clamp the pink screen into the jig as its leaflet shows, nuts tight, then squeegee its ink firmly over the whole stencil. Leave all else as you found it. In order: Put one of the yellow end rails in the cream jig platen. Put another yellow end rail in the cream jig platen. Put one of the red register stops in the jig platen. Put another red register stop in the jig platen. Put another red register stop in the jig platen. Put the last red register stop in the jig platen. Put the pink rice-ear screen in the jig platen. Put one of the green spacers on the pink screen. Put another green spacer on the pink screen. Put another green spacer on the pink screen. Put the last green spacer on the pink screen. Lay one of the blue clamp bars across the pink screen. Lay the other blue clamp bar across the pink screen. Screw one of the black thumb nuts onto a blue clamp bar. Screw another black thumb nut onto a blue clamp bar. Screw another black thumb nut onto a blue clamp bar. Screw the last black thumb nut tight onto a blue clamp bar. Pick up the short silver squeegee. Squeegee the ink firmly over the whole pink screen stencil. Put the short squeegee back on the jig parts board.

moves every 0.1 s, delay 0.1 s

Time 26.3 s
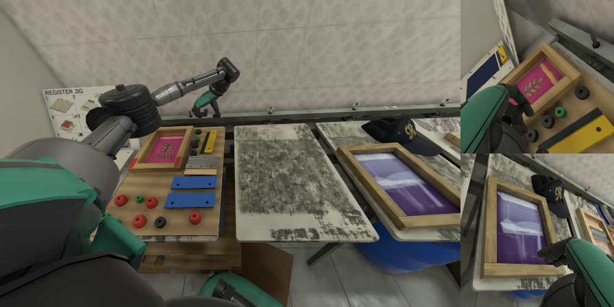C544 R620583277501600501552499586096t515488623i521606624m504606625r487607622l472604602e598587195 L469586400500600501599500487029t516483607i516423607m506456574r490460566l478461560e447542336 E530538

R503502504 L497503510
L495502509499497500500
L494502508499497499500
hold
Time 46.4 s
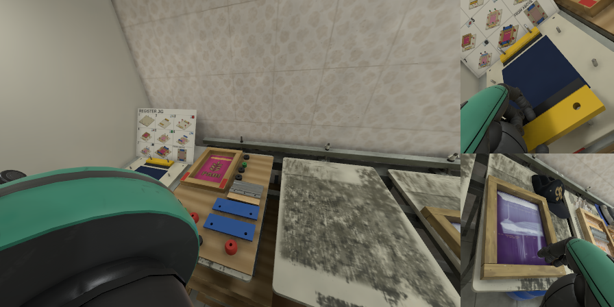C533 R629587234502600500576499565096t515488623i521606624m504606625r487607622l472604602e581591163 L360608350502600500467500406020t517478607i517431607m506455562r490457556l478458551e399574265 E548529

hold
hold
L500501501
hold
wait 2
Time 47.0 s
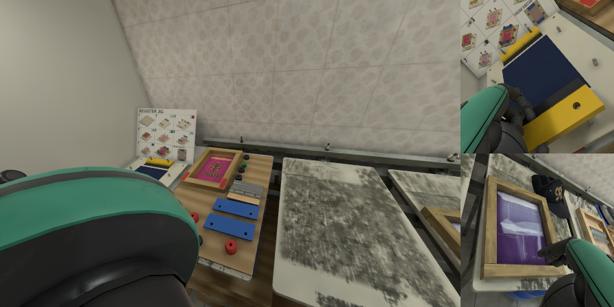C533 R629587234502600500576499565096t515488623i521606624m504606625r487607622l472604602e581591163 L360608350502600500467500406020t518478607i517431607m506455562r490457556l478458551e399574265 E548529

L501502501500501499500
L501504502
L501506503501502499500
L502507503501502498500
L502506502
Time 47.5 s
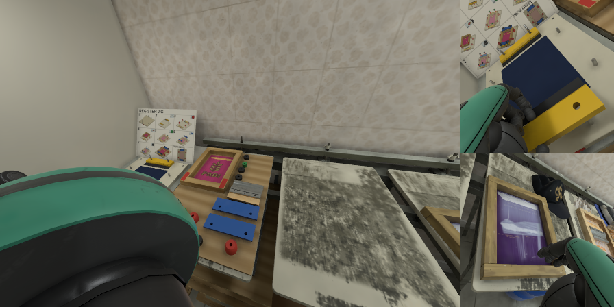C533 R629587234502600500576499565096t515488623i521606624m504606625r487607622l472604602e581591163 L360609350503600500465501406020t518478607i517431607m506455562r490457556l478458551e399574266 E548529

L501505501t499489497
L500505501
L501506501
L501507501
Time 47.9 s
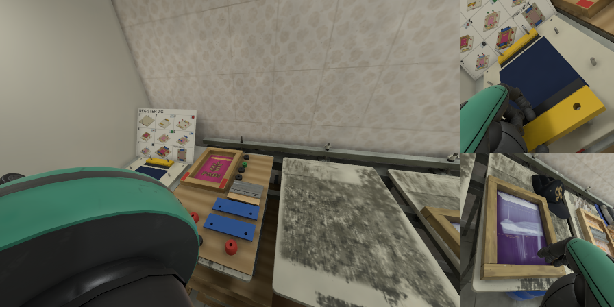C533 R629587234502600500576499565096t515488623i521606624m504606625r487607622l472604602e581591163 L360611351505600501464503407020t517478608i517431607m506455562r490457556l478458551e399575267 E548529

L501508500
L501508500
R501501503500500500500 L502501501500500500500
R501501503 L501500501
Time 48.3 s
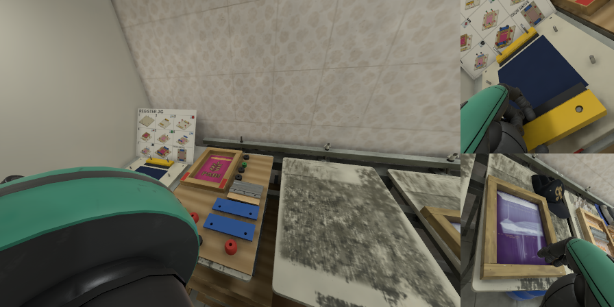C533 R629587234502600500576499565096t515488623i521606624m504606625r487607622l472604602e581591163 L360613351504600501464503407021t517479607i517431607m506455562r490457556l478458551e400576267 E548529

hold
hold
hold
hold
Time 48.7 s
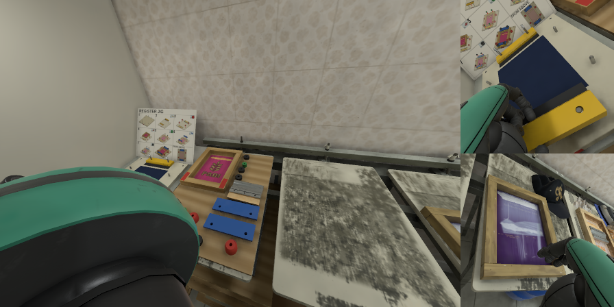C533 R629587234502600499576499565096t515488623i521606624m504606625r487607622l472604602e581591163 L360612351504600501464503407021t517479608i517431607m506455562r490457556l478458551e400576267 E548529

L500500500499500500500
L500498500
L500495500
L500493501499500500500
L500492501
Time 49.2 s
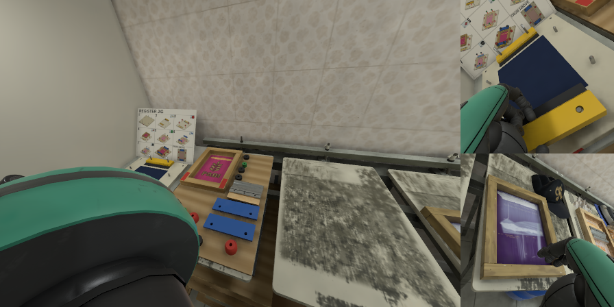C533 R629587234502600499576499565096t515488623i521606624m504606625r487607622l472604602e581591163 L360612350504600501464502407021t517479608i517431607m506455562r490457556l478458551e400575266 E548529

L500493501
L501496501t501488495i501507499
L501501501499500501500t501493497i500503502
Lt500506502i498495506m500501512r500503510l501503509
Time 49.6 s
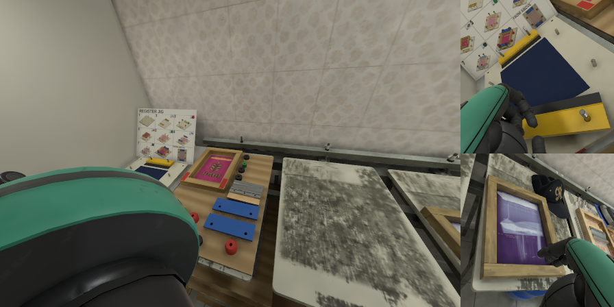C533 R629587234502600499576499565096t515488623i521606624m504606625r487607622l472604602e581591163 L360609351504600501464502407003t517467604i519443602m506455562r490457556l478458551e399574267 E548529

Lt500503503i499500505
Lt500500503
R502501502500500500500 L502500500500500500500t500497501i500504501
Lt500496500i501505500
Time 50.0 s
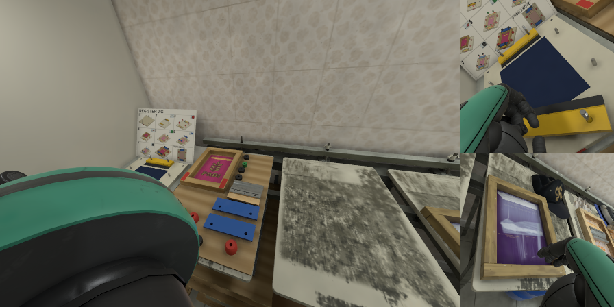C533 R629587234502600499576499565096t515488623i521606624m504606625r487607622l472604602e581591163 L360609351504600500464501407003t517468606i518442608m506457574r490460565l479461559e399574267 E548529

Lt500496500i501505500
L501502501
Lt500497500i500503499
L502502502t500497500
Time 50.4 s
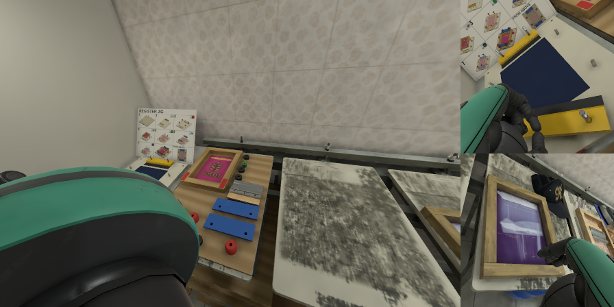C533 R629587234502600499576499565096t515488623i521606624m504606625r487607622l472604602e581591163 L360609351504600500464502407000t517463607i519448608m506456574r490460566l479461560e399574267 E548529

L504501502t500496500 B500501502
L507501503500501500500t500495500 B499503503
L510502503t501497498i501504498m500500499l500500499 B498505505
L512503504500502500500i501503498m500500497r500500497l500500498 B498506507
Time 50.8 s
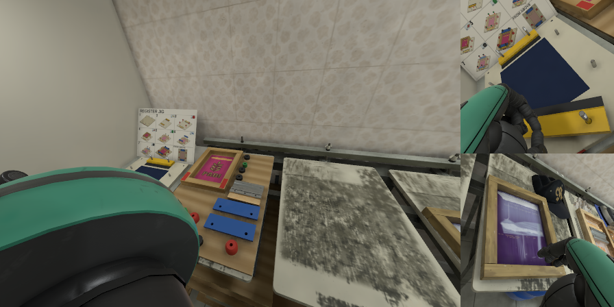C533 R629587234502600499576499565096t515488623i521606624m504606625r487607622l472604602e581591163 L361609351504600501464502407000t517460607i519448608m506456574r490460566l479461560e399575267 E548529

L514503504l501500497 B498506509
L517502505499502500500m500500497r500500497 B498507510
L521501506499502500500t500498499m500500497r500499498l500499498 B497509511
L522501507499503500500r500499498l500499498 B497510513
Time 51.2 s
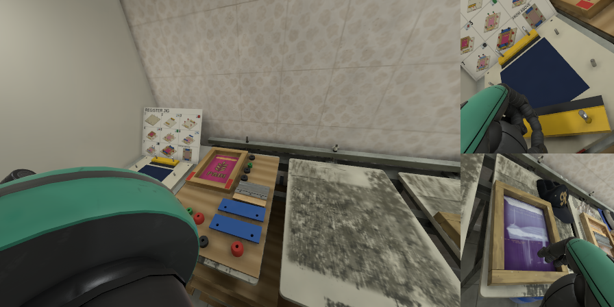C533 R629587234502600499576499565096t515488623i521606624m504606625r487607622l472604602e581591162 L366609352504600501461502408000t518460606i520449608m506456571r490460563l479461557e400576265 E548529

L524502508500503500500i500502499 B496511514
L526503508500503500500m500500499 B496512515
L529502507500503500500 B495514516
L530502507499504500500 B495514518
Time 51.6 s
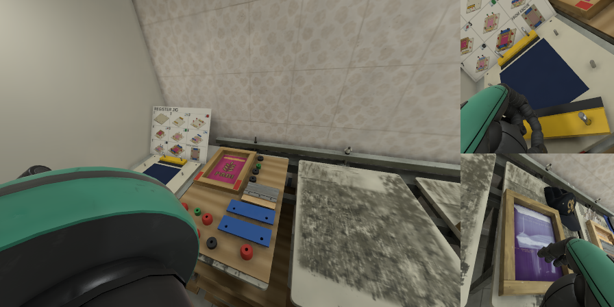C533 R629587234502600499576499565096t515488623i521606624m504606625r487607622l472604602e581591162 L376609355503600501458502409000t518460606i519449608m507456569r490459561l479460555e402578264 E548529

L531502507499504499500t500499499 B495515519
R501501503 L533502507499504499500i500501499 B495515520
L535502507500504500500 B494516520
L535502507500504500500 B494517521
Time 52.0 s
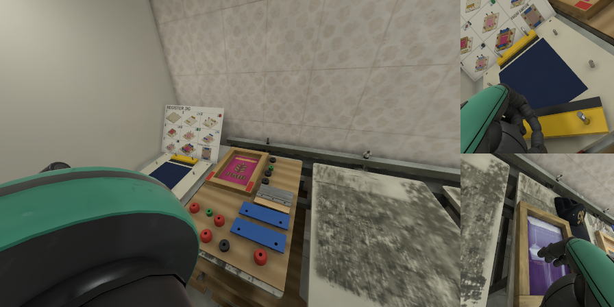C533 R629587234502600499576499565096t515488623i521606624m504606625r487607622l472604602e581591163 L388609357504600500453502412000t517461606i519449608m507456568r490459561l479460555e403580264 E548529

L535502506500504500500 B494517521
L536502506499504499500 B495517521
L537501505499504499500 B494516521
L538499501500505500500 B494516521
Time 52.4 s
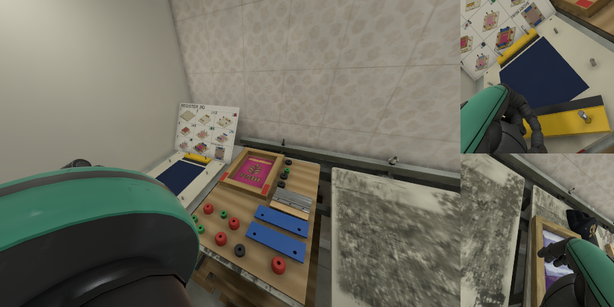C534 R629587234503600499576499565096t515488623i521606624m504606625r487607622l472604602e582590161 L403610358503600499448501415000t517461606i519449607m507456568r490459561l479460555e405582262 E548529

L539496497501505500500 B494515520
L539491490501504500500 B495514519
R507503485 L540489489502504501500 B494515521
L537496496501504500500 B494515521
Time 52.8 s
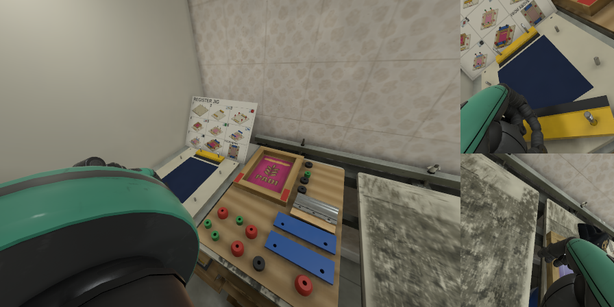C535 R630585227503600499576499565096t515488623i521606624m504606625r487607622l472604602e581590151 L418609352504600499443501418000t517461606i519449607m507456568r490459561l479460555e408582251 E548529

L533503504499504500500 B495517520
R500501504 L531504504499504500500 B496517518
L531502501500504500500 B496516517
L530500499500503500500t500498499 B496514516
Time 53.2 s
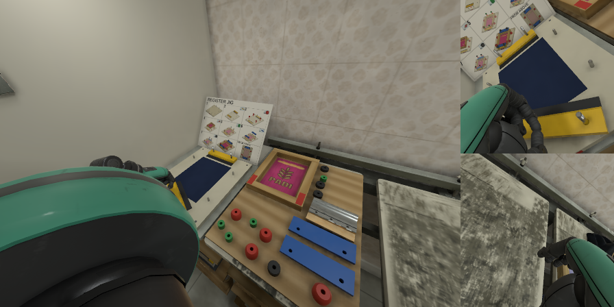C535 R630585227502600499576499565096t515488623i521606624m504606625r487607622l472604602e580590151 L431608352503600499438501421000t517461606i519449607m507456568r490459561l479460555e408583253 E548529

L529499498500503500500 B496512515
L526500500500503500500 B496511514
L522502500499503500500 B496510513
L520501499 B497509511
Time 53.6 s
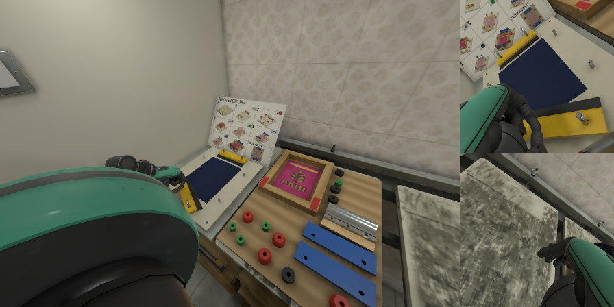C535 R630586227502600499576499565096t515488623i521606624m504606625r487607622l472604602e580590152 L442608351504600499435502424000t517461606i519449607m507456568r490459561l479460555e409585256 E548529

L517501499500502500500 B498507509
L516500499 B498506507
L513500500i500502499 B499505506
L509501500 B499503504
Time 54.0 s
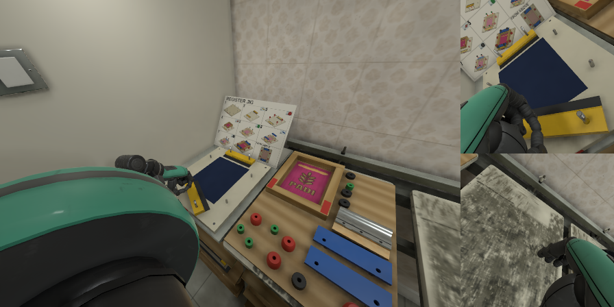C535 R630585227502600499576499565096t515488623i521606624m504606625r487607622l472604602e580590152 L448608351504600499433502426000t517461606i519449607m507456568r490459561l479460555e409585258 E548529

L506502500499501500500
hold
hold
L502501500500500501500
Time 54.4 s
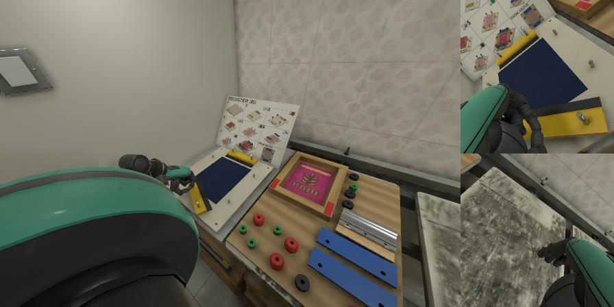C535 R630585227502600499576499565096t515488623i521606624m504606625r487607622l472604602e580590152 L450608351504600499432502426000t517461606i519449607m507456568r490459561l479460555e409585259 E548529

hold
L502501500
hold
hold
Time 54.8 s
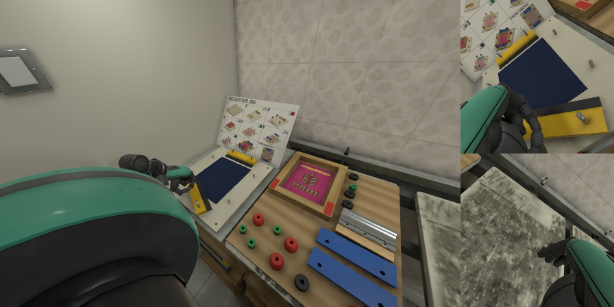C535 R630585227502600499576499565096t515488623i521606624m504606625r487607622l472604602e580590151 L450608351504600499432502426000t517461606i519449607m507456568r490459561l479460555e409585259 E548529

hold
R502502499500500500500 L502500499500500500500 E494503
E475512
E449526
E430535
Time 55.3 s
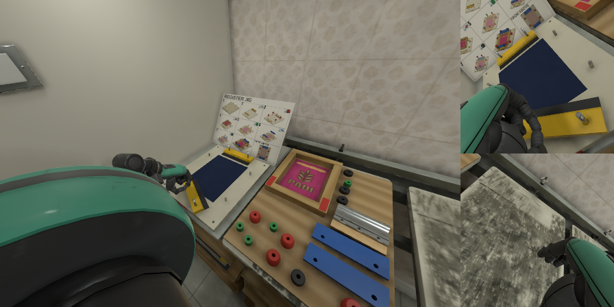C536 R630585233503600500573498568096t515488623i521606624m504606625r487607622l472604602e583590155 L445607348504600499436502423000t517461606i519449607m507456568r490459561l479460555e408585254 E545530

E432534
E453523
hold
hold
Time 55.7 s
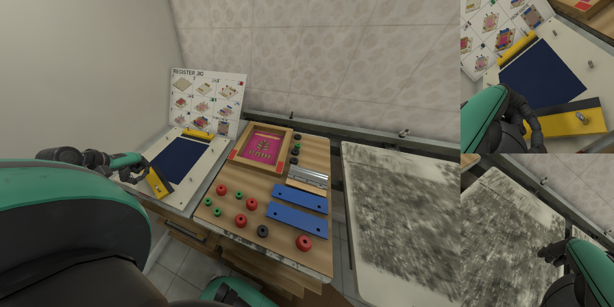C545 R625582267503600500553498584096t515488623i521606624m504606625r487607622l472604602e599587181 L416604333504600500457502410000t517461606i519449607m507456568r490459561l479460555e404582233 E531538

hold
hold
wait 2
L504503503500504501500t500499499i500501499
L505505504500508501500t499506502i499492501m500500502r500500501l500500501
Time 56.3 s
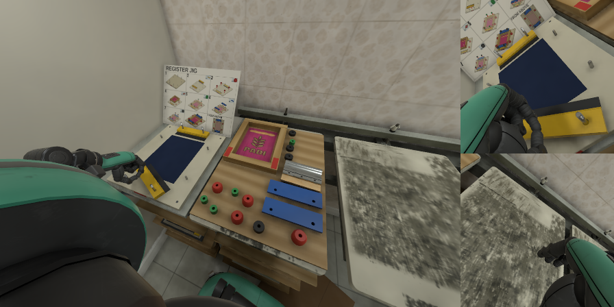C545 R624582270503600500552498585096t515488623i521606624m504606625r487607622l472604602e599587183 L414604332504600500458502409000t517461606i519449607m507456568r490459561l479460555e404582231 E530538

L506505505500511501500t498516502i498480501r500500502l500500502
L506505505500511501500t499522500i498479500m500500502l500500503
L506505505500511501500t499516500i498482499m500500502r500500502l500500502
L506505505499511501500t500509500m500500504r500500502l500500502
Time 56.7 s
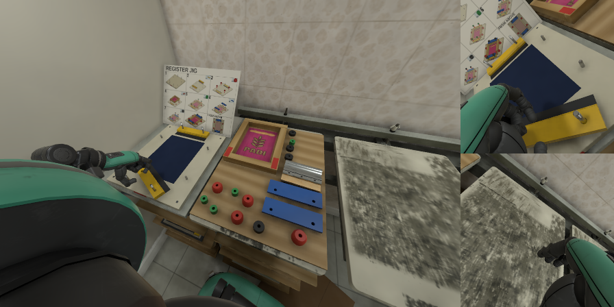C545 R624582270503600500552498585096t515488623i521606624m504606625r487607622l472604602e599587183 L416606333503600501446502416021t516479607i517429608m507456570r490459563l478460558e402581234 E530538

L506505505499511502500t500503499r500500502
L506506505500511502500r500500502l500501501
L506506505500511501500t500500499
L506506504500510501500i500501500
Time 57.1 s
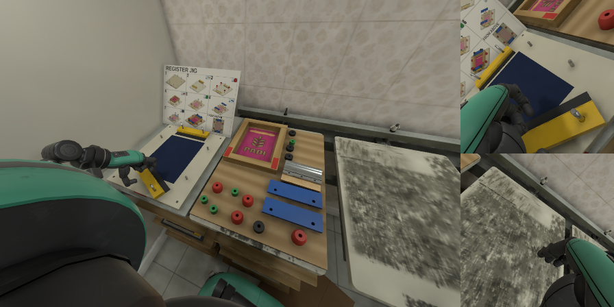C545 R624582270503600500552498585096t515488623i521606624m504606625r487607622l472604602e599587183 L417608335501600500433501426029t516483607i516422607m507456574r490459566l478461559e400580238 E530538

L505507504500508501500l501500500
L504509503500505501500
L503509502
L502508501
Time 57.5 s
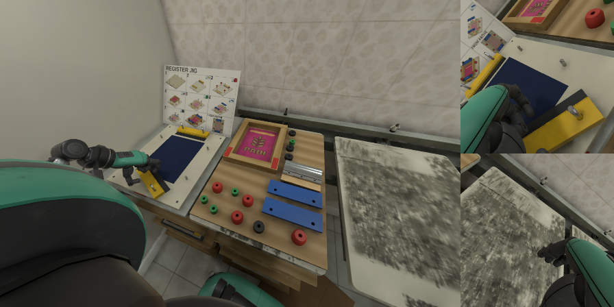C545 R624582270503600500552498585096t515488623i521606624m504606625r487607622l472604602e599587183 L419610336500600500426500433029t516483607i516423607m507456574r490459566l479461559e399580241 E530538

L502505500499500500500
hold
hold
L502501501
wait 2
L503501500
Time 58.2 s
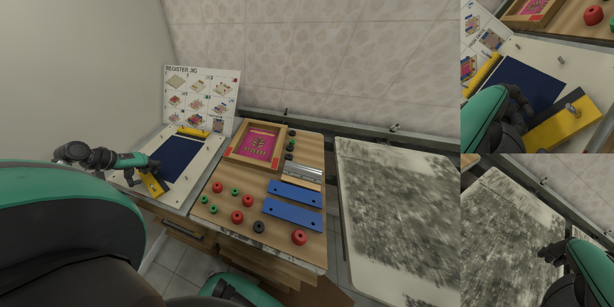C545 R624582270503600500552498585096t515488623i521606624m504606625r487607622l472604602e599587183 L418612336500600500426500433029t516483607i516423607m507456574r490459566l479461559e399580241 E530538

hold
hold
hold
L502504501
L502509501
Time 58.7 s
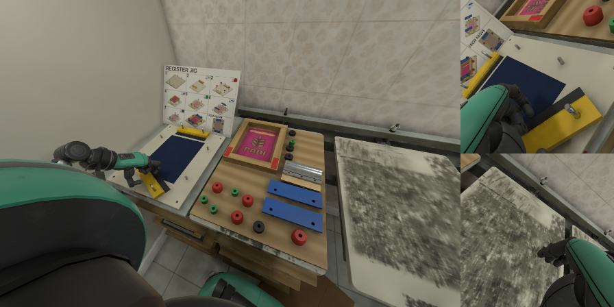C545 R624582270503600500552498585096t515488623i521606624m504606625r487607622l472604602e599587183 L419612336500600500426500433029t516483607i516423607m507456574r490459566l479461559e399580241 E530538

L503513501
L502514501
L502514501
L502513501
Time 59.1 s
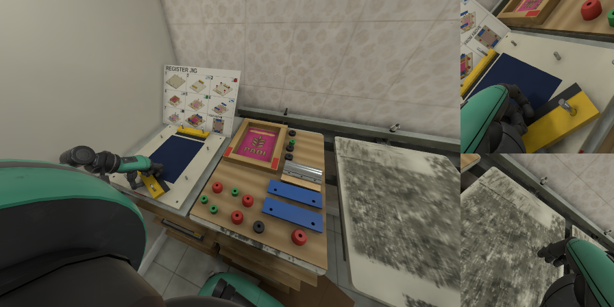C545 R624582270503600500552498585096t515488623i521606624m504606625r487607622l472604602e599587183 L419617336500600500426500433029t516483607i516423607m507456574r490459566l479461559e400581240 E530538

L502511501
L502507500
L501504500i499498503
L501503500i499497504
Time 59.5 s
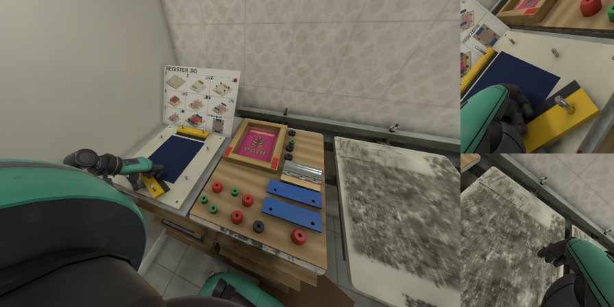C545 R624582270503600500552498585096t515488623i521606624m504606625r487607622l472604602e599587183 L419618337500600501426501432028t516483607i517425605m507456574r490459566l479461559e400582240 E530538

L501503500
hold
Li499496503
Li499496503
hold
L502501501500500500500t501495500i500504502
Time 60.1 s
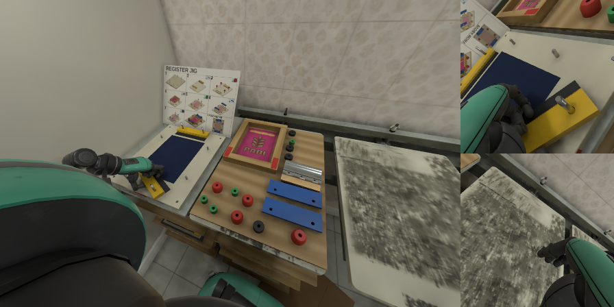C545 R624582270503600500552498585096t515488623i521606624m504606625r487607622l472604602e599587183 L419618336500600500426501433028t516483607i516424607m507456574r490459566l479461559e400582240 E530538

L502503501i501504501
L502505501499500501500i501505500
R502502501 L502505500t500501500i501505500
Li500505501
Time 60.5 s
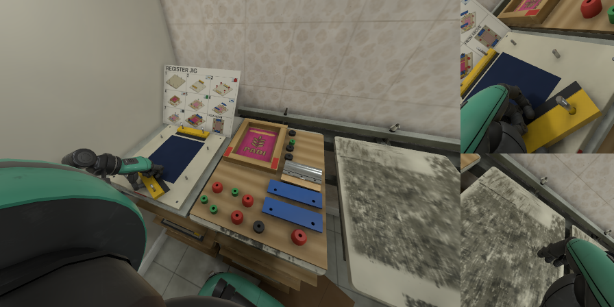C545 R624582270503600500552498585096t515488623i521606624m504606625r487607622l472604602e599587183 L419618336501600501426501432025t517481607i517427607m507456574r490459566l479461559e401582240 E530538

Li500504501
Li500504501
Li501504501
Lt500498500i500500501
Lt500493498i500503499m500500499r500500499l500500499
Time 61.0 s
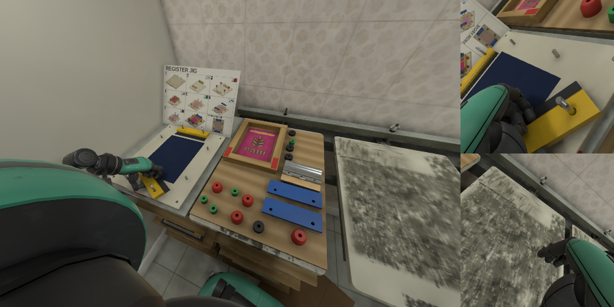C545 R624582270503600500552498585096t515488623i521606624m504606625r487607622l472604602e599587183 L419618336500600501426501432023t517483607i518433607m507456574r490459566l479461559e401582240 E530538

Lt500489497i501507497m500500497r500500497l500500497
Lt501488496i502510496
Lt501489497i502512496m500500497r500500497l501500497
Li501511497m500500497r500500497l501499498
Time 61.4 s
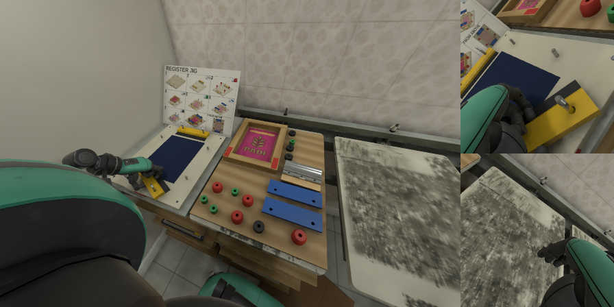C545 R624582270503600500552498585096t515488623i521606624m504606625r487607622l472604602e599587183 L419618336500600501426501433021t517479607i518432607m507456571r490459563l479461557e401582240 E530538

L502503501i501511496m500500497l501499498
Lt500490496m500500497r500500497l500500498
L502502501
L502500501m500500497r500499497l500500498
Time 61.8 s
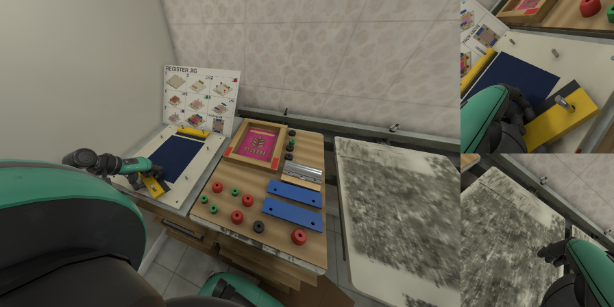C545 R624582270503600500552498585096t515488623i521606624m504606625r487607622l472604602e599587183 L419618336500600500426500433021t517479607i517431607m507456568r490459560l479460554e401582240 E530538

L502497501
L502495501i502512496m500500497r500499498l500499498
L503494501
L503494501i502513495m500499498r499499498l500499499
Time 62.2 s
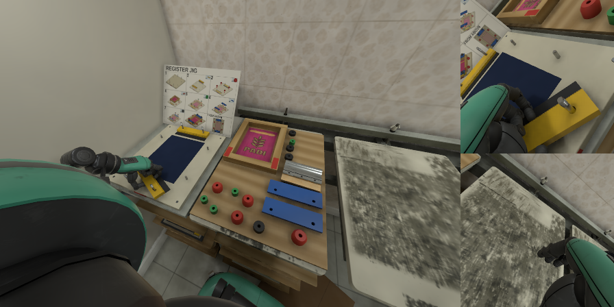C545 R624582270503600500552498585096t515488623i521606624m504606625r487607622l472604602e599587183 L419616336500600500426500433020t517479607i517431608m507456564r490458557l479459552e400581240 E530538

L502494501
L502495501
L502495501
L503494501
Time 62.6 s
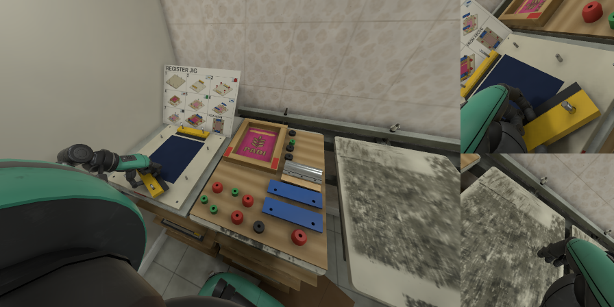C545 R624582270503600500552498585096t515488623i521606624m504606625r487607622l472604602e599587183 L419614336500600500426500433021t516479607i517431608m507455563r490458556l478459551e400581240 E530538

L503494501
L503494501
L502494501
L502494501
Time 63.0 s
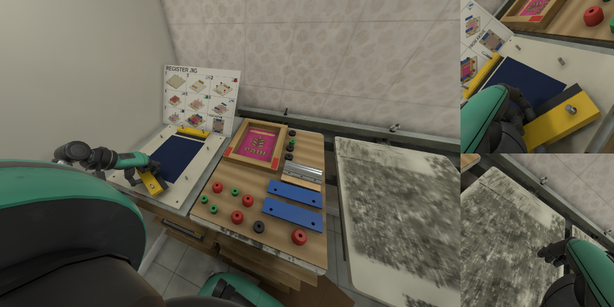C545 R624582270503600500552498585096t515488623i521606624m504606625r487607622l472604602e599587183 L419611336500600500426500433021t516479607i517431608m507455563r490458556l478459551e399580241 E530538

L502495500
L502495501
L503493501
R503502499 L503499499
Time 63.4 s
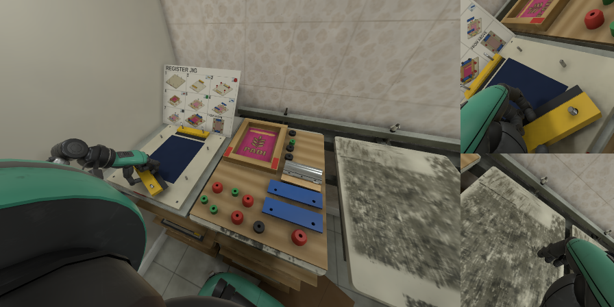C545 R624582270503600500552498585096t515488623i521606624m504606625r487607622l472604602e599587182 L419610336500600500426500433021t517479608i517432609m507455563r490458556l478459551e399580241 E530538

L502502500
L502502500
Lt500491497i503513493r500499500
hold
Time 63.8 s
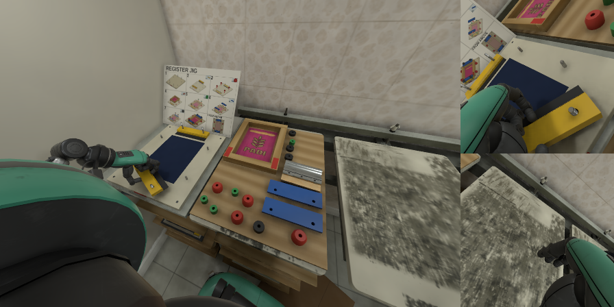C545 R624582269503600500552498585096t515488623i521606624m504606625r487607622l472604602e599587182 L419609336500600500426500433020t517479607i517431609m507455563r490458556l478459551e399580241 E530538

hold
hold
L502502501498500499500
L502503501496500497500
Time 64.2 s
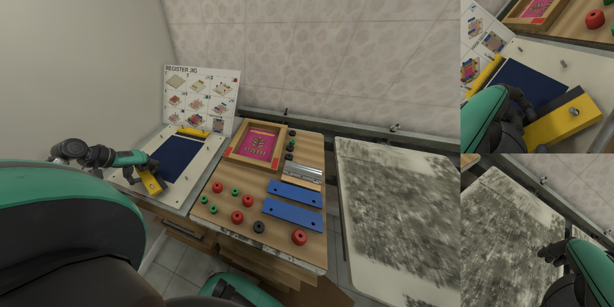C545 R624582269503600500552498585096t515488623i521606624m504606625r487607622l472604602e599587182 L419610336500600500426500433020t517479607i518431609m507455563r490457556l478459551e399580241 E530538

L502504502494500496500
R502502501500500500500 L501504502494500495500
L501503502495500496500
L502500501
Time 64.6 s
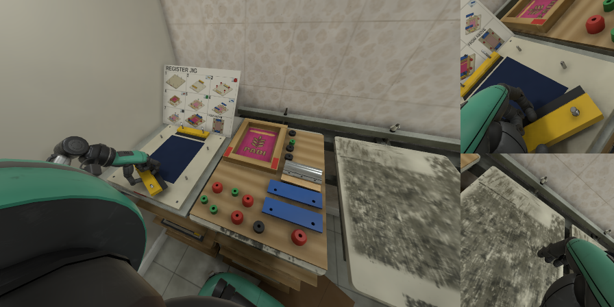C545 R624582269503600500552498585096t515488623i521606624m504606625r487607622l472604602e599587182 L419611336507599493426500432020t517479608i518431609m507455563r490457556l478459551e398580244 E530538

L502497500
L502495500
L502495500
L502495501
